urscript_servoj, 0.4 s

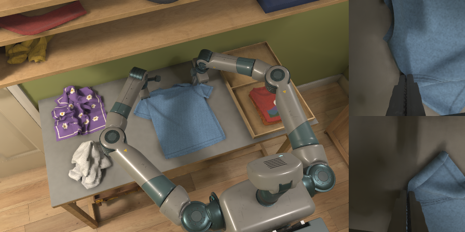R joints 100 9 -108 61 -79 69 -39, 792 -22 825, 20 9 -98, -98 1 -20, 3. L joints 93 34 -93 70 90 -77 -53, 792 255 826, 20 -9 -98, -98 -1 -20, 2. Torso joints 554. Base. Camera -106 368 2191, 47 -14 -87, -30 -95 -1
servoj([1.7392, 0.1609, -1.8925, 1.0723, -1.3853, 1.1984, -0.6786]) # right
rq_move(249) # right
servoj([1.6215, 0.5899, -1.6292, 1.2294, 1.5641, -1.3368, -0.9204]) # left
rq_move(251) # left
set_torso([0.554])
set_base([0.000, 0.000, 0.0000])

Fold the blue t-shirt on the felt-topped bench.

servoj([1.7364, 0.1560, -1.8933, 1.0612, -1.3877, 1.1962, -0.6832]) # right
rq_move(252) # right
servoj([1.6186, 0.5862, -1.6285, 1.2212, 1.5603, -1.3317, -0.9244]) # left
rq_move(253) # left
set_base([0.000, 0.000, -0.0002])
